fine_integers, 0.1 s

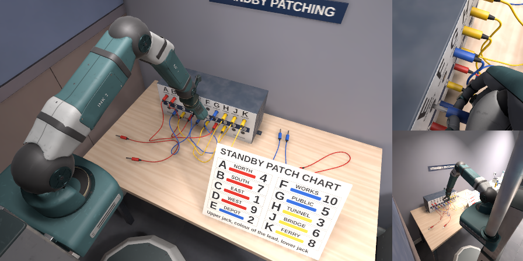R 662 -51 132, 46 53 -72, -11 -76 -63, 3, tips 19 33 107, 19 56 110, 7 45 62. Base. Camera -69 -433 963, 58 30 -76, 42 -91 -5
66166,-5093,13175,-24136,3489,-5376,289,1862,3267,10698,1924,5579,11009,662,4534,6244,0,0,0

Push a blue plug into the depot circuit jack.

66747,-5073,13228,-24038,3522,-5653,0,1790,4078,10184,2127,4031,9962,662,4547,6200,11,0,0
